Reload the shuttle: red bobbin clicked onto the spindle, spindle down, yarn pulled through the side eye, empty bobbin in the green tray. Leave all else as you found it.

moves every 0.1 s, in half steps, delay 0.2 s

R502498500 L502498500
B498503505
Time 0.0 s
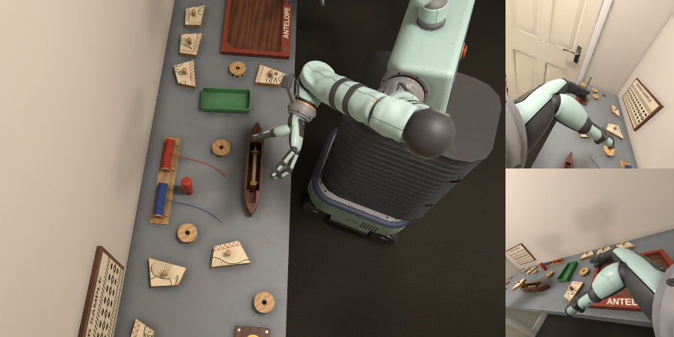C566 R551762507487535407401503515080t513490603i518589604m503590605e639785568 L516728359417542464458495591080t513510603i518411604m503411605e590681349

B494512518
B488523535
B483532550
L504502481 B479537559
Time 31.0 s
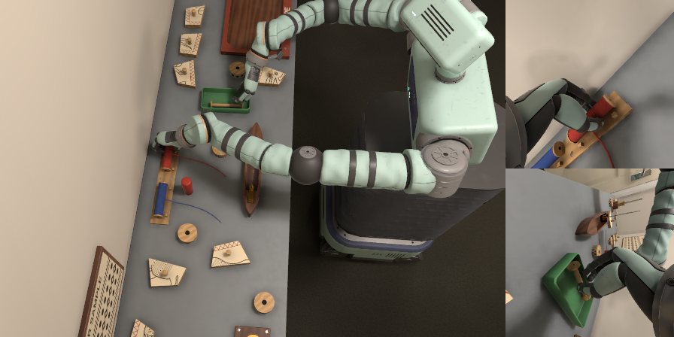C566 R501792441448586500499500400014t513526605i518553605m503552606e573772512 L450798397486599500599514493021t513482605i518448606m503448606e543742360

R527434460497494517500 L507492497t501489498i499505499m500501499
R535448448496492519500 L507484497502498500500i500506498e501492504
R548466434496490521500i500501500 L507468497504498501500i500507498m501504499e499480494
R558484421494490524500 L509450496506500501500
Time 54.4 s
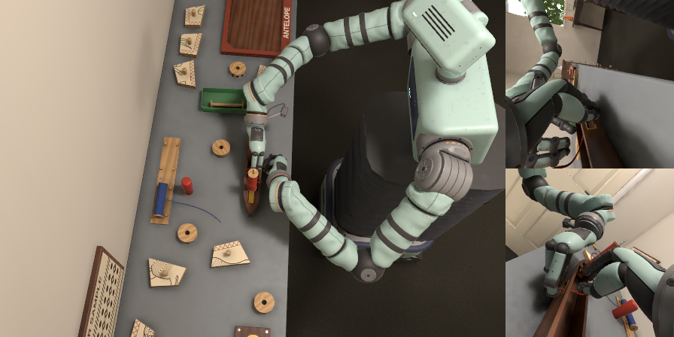C566 R515789382492592461496461408014t513526604i518553605m503552605e559770478 L523801385455584531464515408000t512467605i518461604m503457604e588793313

R502420502538506505500 L506494499
R503422504537506501500 L511494496500502500500
R503438504529506501500 L517492495500504500500
R503458504521504502500 L521492494500506500500
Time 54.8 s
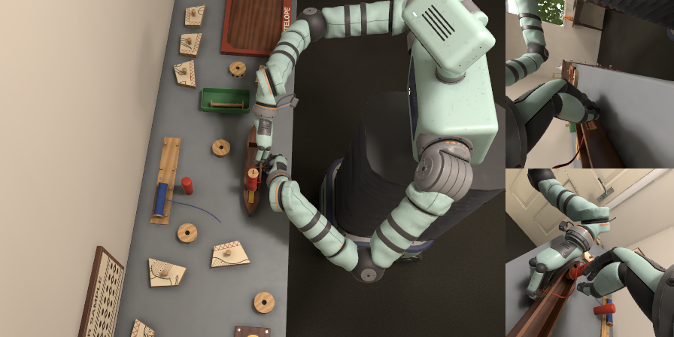C566 R516774383482597484496483402014t513526605i518553605m503553605e553751477 L523801385455583531464515408000t512467605i518461604m503457604e588793313

R503476504 L521492494500508500500
R502490502502500500500 L519490494500506500500
L518492497500504500500
L513494495
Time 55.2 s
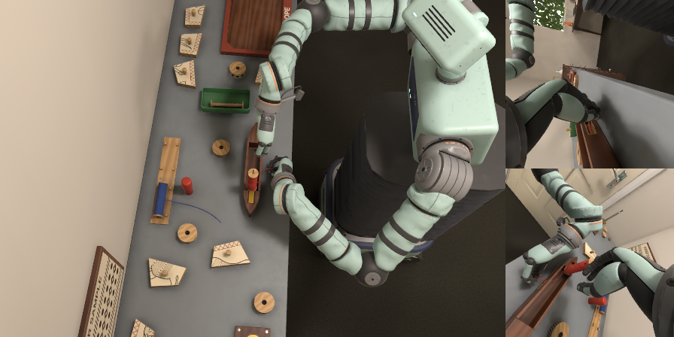C566 R516765384481598501493499400014t513526605i518553605m503553605e551738472 L527800383456583533460515410000t512467605i518461604m503457604e590792310

L508494498500502500500
hold
hold
hold
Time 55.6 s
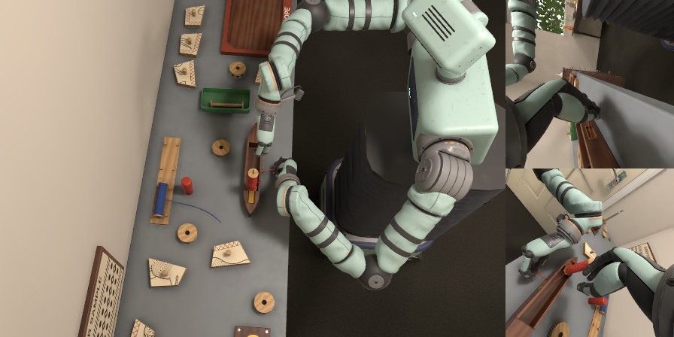C566 R516764384481598501493499400014t513526605i518553605m503553605e551738472 L530799382457583534458515411000t512467605i518461604m503457604e591792309

R499488494508502500500t500495500i500505500m500505500
R497480484516502501500t500489500i500510500m500511500
R495474464521502502500t500485500i500515500m500515500
R492472447523504502500t500484500i500516500m500516500 L502498500
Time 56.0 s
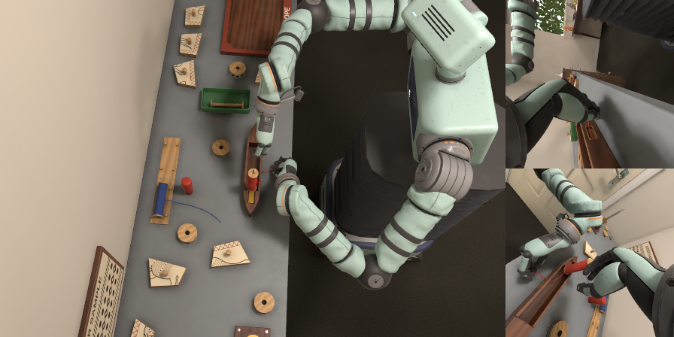C566 R515763383481598505492504400019t513524605i518556605m503555605e551736470 L530799382457583534458515411000t512467605i518461604m503457604e591792309

R493486442515502501500
R498508447505500503500
R500534467
R499548486
